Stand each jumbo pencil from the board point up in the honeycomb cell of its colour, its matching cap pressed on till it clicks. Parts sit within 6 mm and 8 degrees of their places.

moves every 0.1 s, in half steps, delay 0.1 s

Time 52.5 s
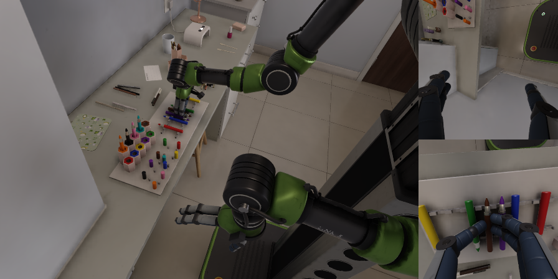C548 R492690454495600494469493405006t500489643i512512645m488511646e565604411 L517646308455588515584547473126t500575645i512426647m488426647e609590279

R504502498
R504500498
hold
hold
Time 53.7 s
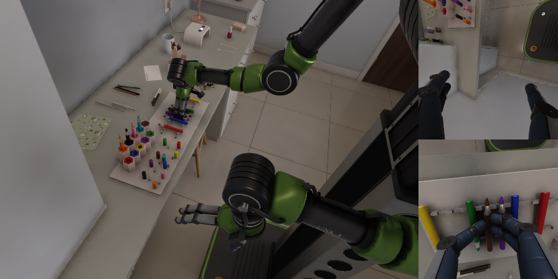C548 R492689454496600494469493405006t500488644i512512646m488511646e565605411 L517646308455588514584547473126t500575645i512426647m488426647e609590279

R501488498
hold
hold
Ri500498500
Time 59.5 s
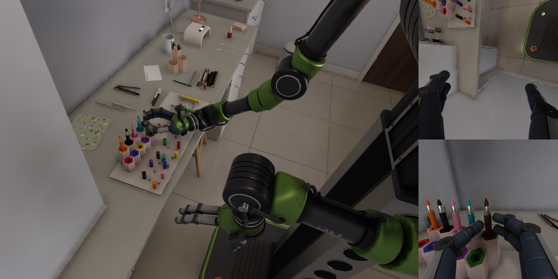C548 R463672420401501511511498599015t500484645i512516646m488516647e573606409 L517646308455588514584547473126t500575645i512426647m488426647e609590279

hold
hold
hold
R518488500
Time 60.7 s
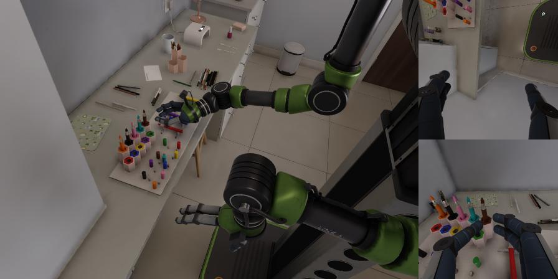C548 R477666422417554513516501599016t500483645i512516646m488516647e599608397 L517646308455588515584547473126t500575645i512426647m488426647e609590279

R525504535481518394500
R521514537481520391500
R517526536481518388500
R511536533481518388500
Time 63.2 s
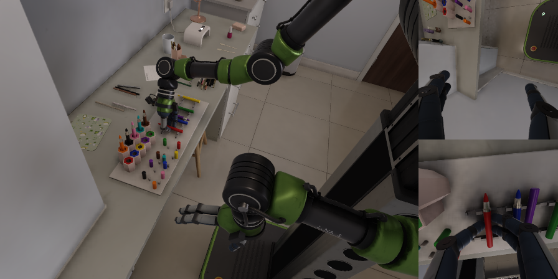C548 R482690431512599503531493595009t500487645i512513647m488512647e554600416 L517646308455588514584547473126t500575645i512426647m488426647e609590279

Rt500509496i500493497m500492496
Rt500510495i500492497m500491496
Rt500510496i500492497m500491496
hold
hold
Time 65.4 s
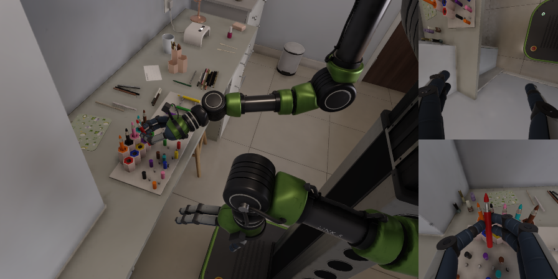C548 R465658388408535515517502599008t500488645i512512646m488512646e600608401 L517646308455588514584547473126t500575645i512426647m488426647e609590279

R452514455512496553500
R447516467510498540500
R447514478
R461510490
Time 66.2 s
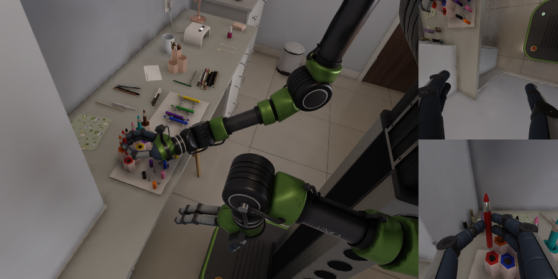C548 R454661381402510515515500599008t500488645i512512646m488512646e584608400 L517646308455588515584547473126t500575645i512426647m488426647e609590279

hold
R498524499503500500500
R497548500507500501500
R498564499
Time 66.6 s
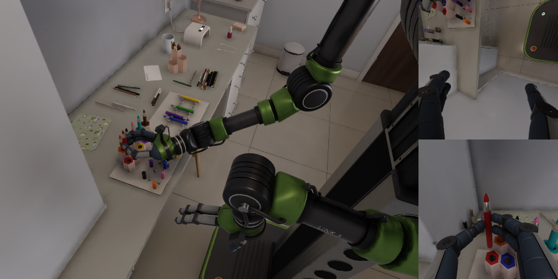C548 R454662381402510515515500599008t500488645i512512646m488512646e582608400 L517646308455588515584547473126t500575645i512426647m488426647e609590279

R499566502
R503562500
R503556500
R503548500
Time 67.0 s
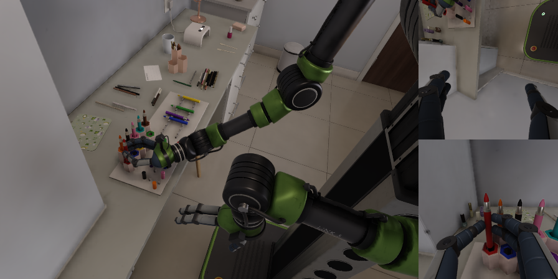C548 R454672381402509515515497599008t500488645i512512646m488512646e572607398 L517646308455588515584547473126t500575645i512426647m488426647e609590279

R503540500t500507498i500493498m500493498
R503526500t500502499i500498499m500498499
Rt500499500i500501500m500501500
Rt500498500i500502500m500502500
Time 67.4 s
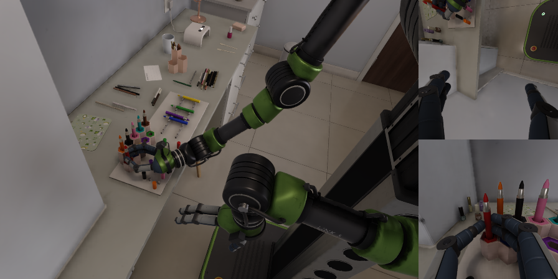C548 R454678381402509515515497599009t500487645i512513646m488512647e565605397 L517646308455588515584547473126t500575645i512426647m488426647e609590279

Rt500498500i500503500m500503500
R500500500
hold
Rt500499500m500501500
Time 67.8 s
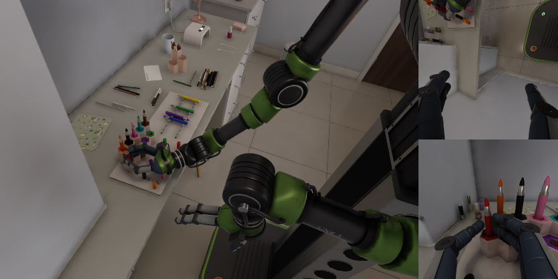C548 R454679381402510515515497599014t500485645i512516646m488515647e564605397 L517646308455588515584547473126t500575645i512426647m488426647e609590279

Rt500498500
hold
hold
hold
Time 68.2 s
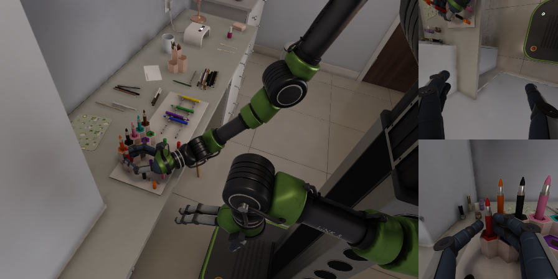C548 R454679381402510515515497599016t500483645i512516647m488516647e564605397 L517646308455588515584547473126t500575645i512426647m488426647e609590279

R517490502
R530480505500500497500t500502500i500498500m500498500
R549468517498500487500t500503499i500498499m500497499
R560460531497504476500t500502500i500498500m500498500
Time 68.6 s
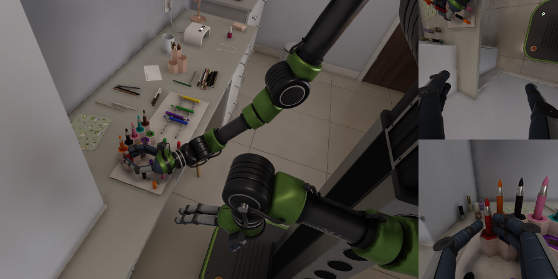C548 R457677381402512515515497599014t500484645i512515646m488515647e573607399 L517646308455588515584547473126t500575645i512426647m488426647e609590279

R563458547495506466500t500502499i500498499m500497499
R556462554495510461500t500499500i500501500m500501500
R545466558494512455500t500500501i500500501m500501500
R537472558494512452500
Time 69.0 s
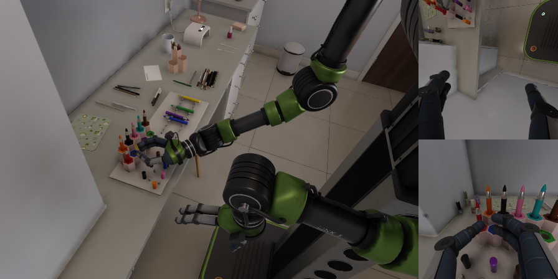C548 R466672388406531517517497599013t500485645i512514646m488514646e594608401 L517646308455588515584547473126t500575645i512426647m488426647e609590279

R533476566492514448500
R536482577493516441500
R539488590491516434500
R543494606492518424500
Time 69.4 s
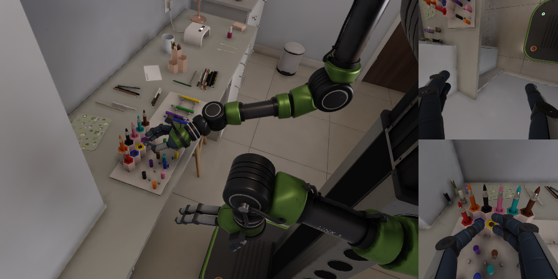C548 R471669396417553519520496598012t500485646i512514647m488514646e601608400 L517646308455588515584547473126t500575645i512426647m488426647e609590279

R545500622490520414500
R544506632490522409500
R542514637489524403500
R537522634489524400500
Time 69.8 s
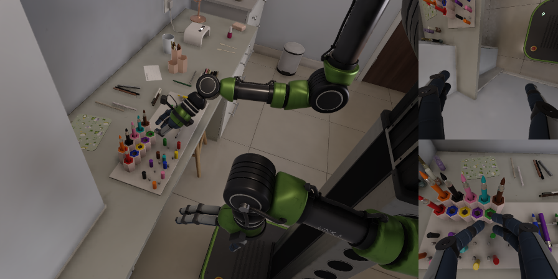C548 R477670414448583522526491596012t500485646i512514647m488514646e591608401 L517646308455588515584547473126t500575645i512426647m488426647e609590279

R531532628489524400500
R526544616488520410500
R521554601489516421500
R518558574492512445500
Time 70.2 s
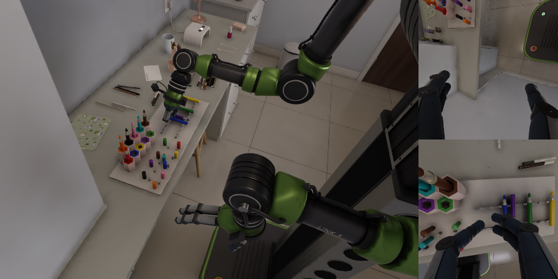C548 R484677435501598519531482593012t500485646i512514647m488514646e567605410 L517646308455588515584547473126t500575645i512426647m488426647e609590279

R512554547
R509540524
hold
hold
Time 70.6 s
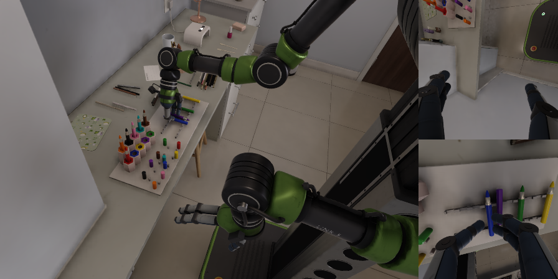C548 R485684441515597516531479593012t500485646i512514647m488514646e558601415 L517646308455588514584547473126t500575645i512426647m488426647e609590279

hold
hold
hold
R502514501500498500500
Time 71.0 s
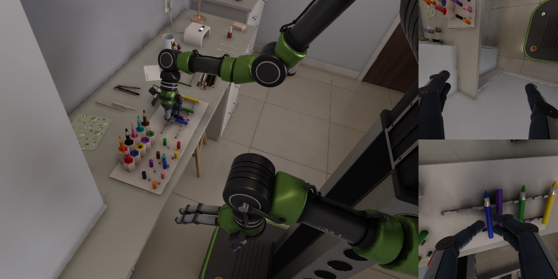C548 R485685441515597517531479593012t500485646i512514647m488514646e558601415 L517646308455588514584547473126t500575645i512426647m488426647e609590279

R505528504
R506534505
R505530507
hold
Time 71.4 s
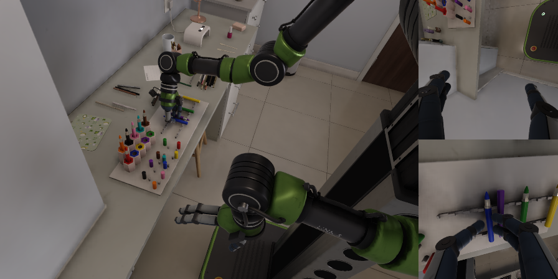C548 R486689442516597517530479593012t500485646i512514647m488514646e556601416 L517646308455588514584547473126t500575645i512426647m488426647e609590279

Rt500505500i500499500m500496501
R503504500t500506500m500500501
R503504500t500501500i500499500
Rt500504498i500495499m500496498
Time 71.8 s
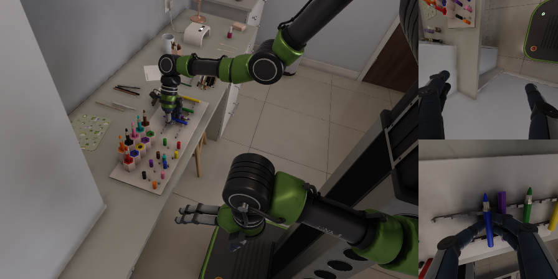C548 R486690442515597517530479593009t500487646i512513647m488514647e556600416 L517646308455588515584547473126t500575645i512426647m488426647e609590279

Rt500508496i500492497m500492496
Rt500510495i500491496m500491496
hold
Rm500493497
R503502500i500492497
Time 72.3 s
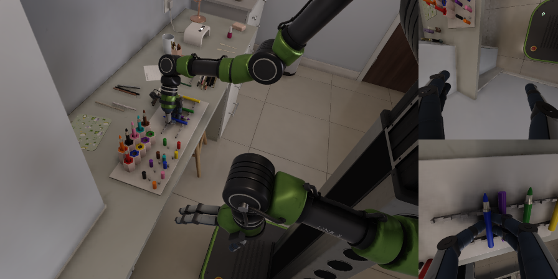C548 R486690442515597517530479593008t500488645i512512646m488512646e555600417 L517646308455588515584547473126t500575645i512426647m488426647e609590279

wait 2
R503484497
R501464493
R497436482501500508500
R493414465504498520500
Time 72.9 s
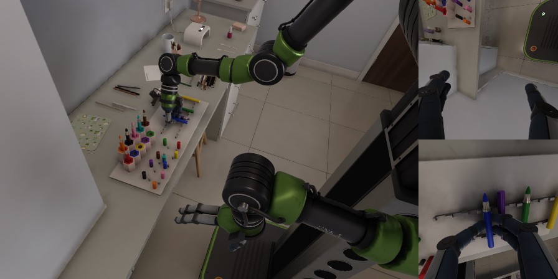C548 R485687442515597517531479593008t500488645i512512646m488513646e558601415 L517646308455588514584547473126t500575645i512426647m488426647e609590279

R492402442509494542500
R489400421511492563500
R485408402515490580500
R480416389517490590500
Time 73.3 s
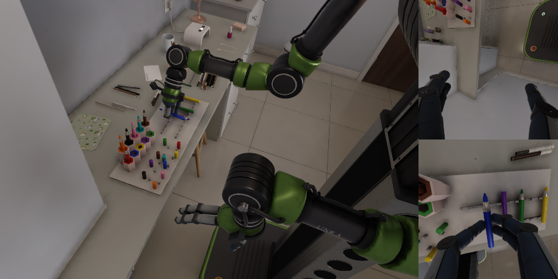C548 R483673432488597522532483593008t500488645i512512646m488513646e576607406 L517646308455588514584547473126t500575645i512426647m488426647e609590279

R474428381518488595500
R469438377518488598500
R463450375519488599500
R462460379518488598500
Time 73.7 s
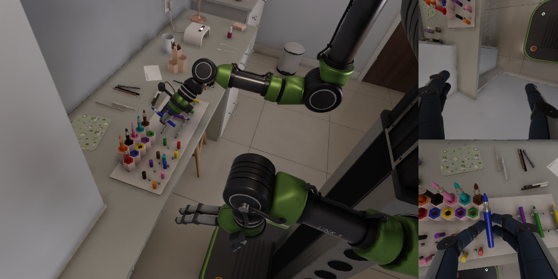C548 R476663413443577528533491594008t500488645i512512646m488513646e598608399 L517646308455588514584547473126t500575645i512426647m488426647e609590279

R466472402516492583500
R475484428513494567500
R480492450511496552500
R482498457510496543500
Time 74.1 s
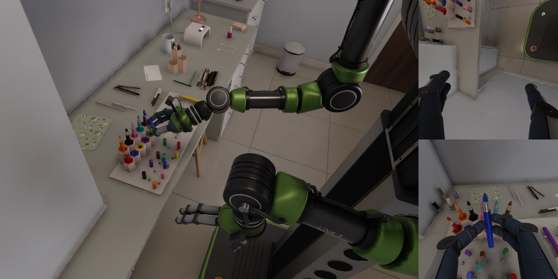C548 R471658400417547529531496595008t500488645i512512646m488513646e605607401 L517646308455588515584547473126t500575645i512426647m488426647e609590279

R480500462508496539500
R476504463508496536500
R472506465508496536500
R468508467508496536500
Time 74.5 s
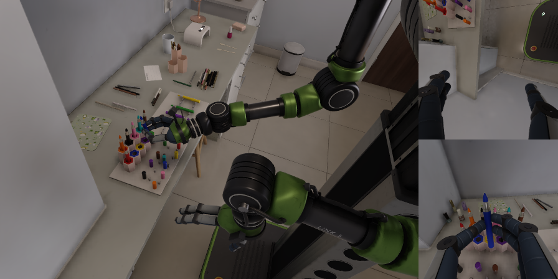C548 R467658394408528529529499596008t500488645i512512646m488513646e602608402 L517646308455588515584547473126t500575645i512426647m488426647e609590279

R465508467508498536500
R462508477506500529500
R457512486504500520500
R463510494
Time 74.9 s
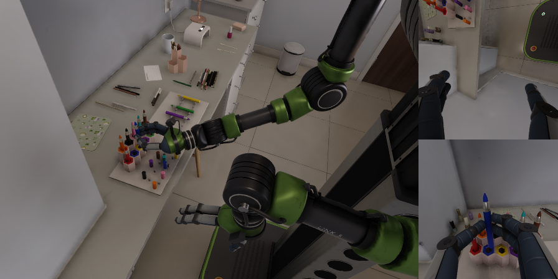C548 R461660389405512528528500596008t500488645i512512646m488513646e592608401 L517646308455588514584547473126t500575645i512426647m488426647e609590279

hold
hold
R497500500
hold
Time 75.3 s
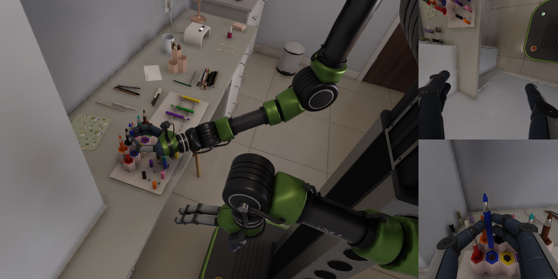C548 R458661389405510528528500596008t500488645i512512646m488513646e588608401 L517646308455588515584547473126t500575645i512426647m488426647e609590279

hold
R498524499500500503500
R497548497499500504500
R498566499499502504500
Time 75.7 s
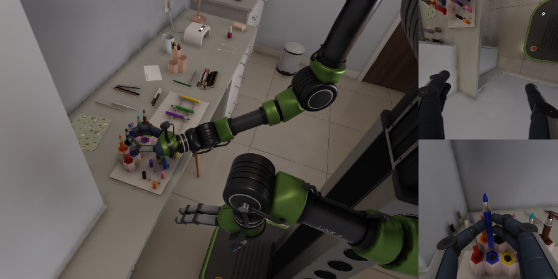C548 R458663389404509528528500596008t500488645i512512646m488513646e586608400 L517646308455588515584547473126t500575645i512426647m488426647e609590279

R499568502
R500562503
R500556500
R500548500500500500500
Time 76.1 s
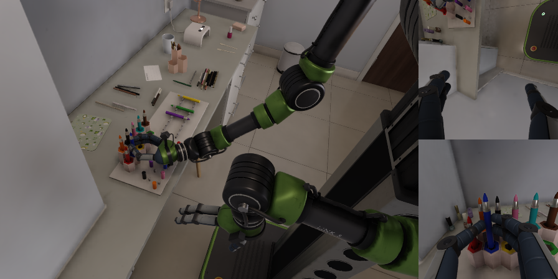C548 R457674389405508529529501596008t500488645i512512646m488513646e575607399 L517646308455588515584547473126t500575645i512426647m488426647e609590279

R501540498t500507497i500493498m500494498
R502526501t500502499i500498499m500498499
Rt500499500i500501500m500501500
R502506501t500498500i500502500m500502500
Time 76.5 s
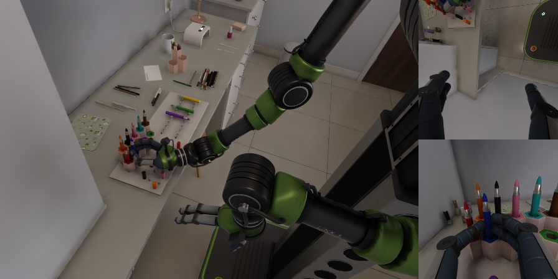C548 R457678389404508528529501596011t500486645i512514646m488514646e568606398 L517646308455588515584547473126t500575645i512426647m488426647e609590279

Rt500498500i500502500m500503500
Rm500502500
Rt500498500m500501500
Ri500501500
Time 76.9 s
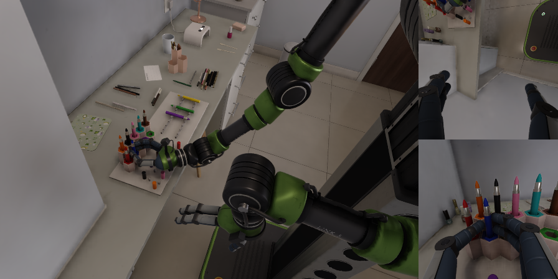C548 R457679389404508528529501596014t500484645i512515646m488516646e567605397 L517646308455588515584547473126t500575645i512426647m488426647e609590279

Ri500501500
Rt500499500i500501500
hold
hold
R517488502m500501500
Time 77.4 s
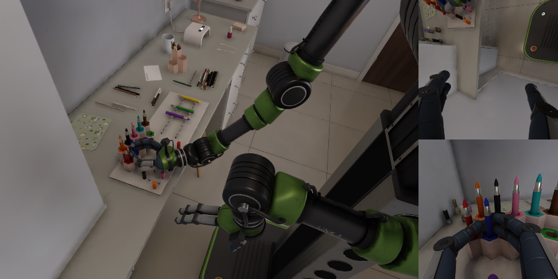C548 R457679389404508528529501596016t500483645i512516646m488516646e567605398 L517646308455588515584547473126t500575645i512426647m488426647e609590279

R532478506498500499500
R553468525496500489500
R564462545494500479500
R565460562492500469500
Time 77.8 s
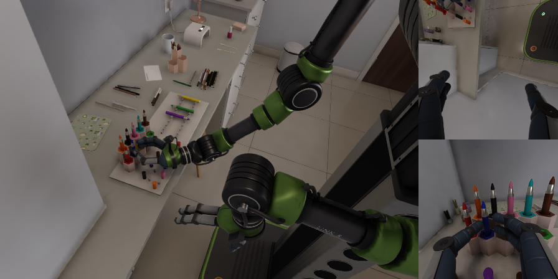C548 R463675391405513528528501596016t500483645i512516646m488517646e582608400 L517646308455588515584547473126t500575645i512426647m488426647e609590279

R559464570490502462500
R547470573490504460500
R544474578489504458500
R541478587488504455500
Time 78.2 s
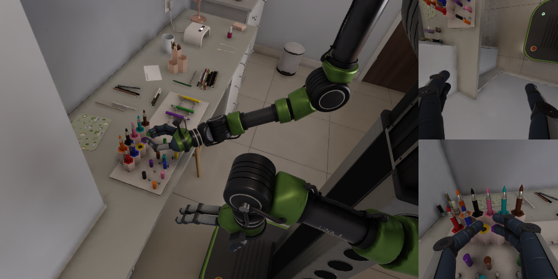C548 R471671402409533527528501596016t500483645i512516646m488517646e600608400 L517646308455588515584547473126t500575645i512426647m488426647e609590279

R545482598488504450500
R549488612488504441500
R551494627486506437500
R553498637484506433500
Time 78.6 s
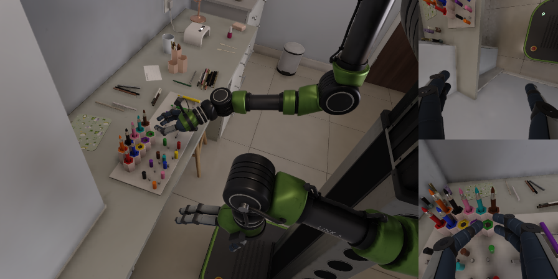C548 R478668417422557524529500596016t500483645i512516646m488517646e604607397 L517646308455588515584547473126t500575645i512426647m488426647e609590279

R552500644485506432500
R549502644485506432500
R548506646485506432500
R544510644483504432500
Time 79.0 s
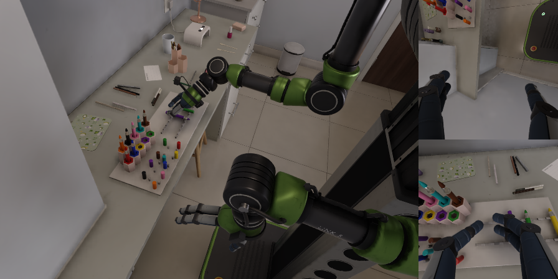C548 R487670441450584519531497595016t500483645i512516646m488517646e593608399 L517646308455588515584547473126t500575645i512426647m488426647e609590279

R542514643481504430500
R538518642481504428500
R535526642481504425500
R530534635481504428500
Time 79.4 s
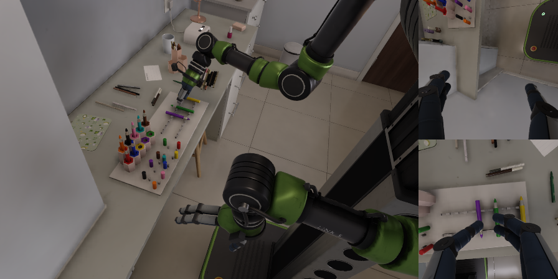C548 R493673460480597512532495595016t500483645i512516646m488517646e574606414 L517646308455588515584547473126t500575645i512426647m488426647e609590279

R527544624483502435500
R524550598488502453500
R519552567492500472500
R512542537
